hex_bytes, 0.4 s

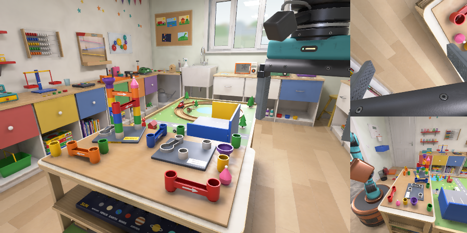R 194 107 279, 0 100 0, -67 0 75, 110. Camera 1151, -1 33 94, 100 2 0

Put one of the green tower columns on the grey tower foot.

74E8A084E7FE80473979B
